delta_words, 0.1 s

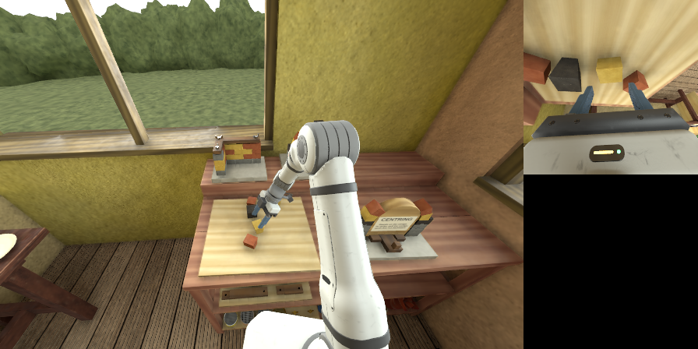R -17 666 502, -47 86 -19, 37 0 -93, 65. Base. Head 8 39. Camera 753, 0 63 77, 100 0 0

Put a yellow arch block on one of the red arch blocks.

R right 1 down 17 near 1 ccw 1 B500500500
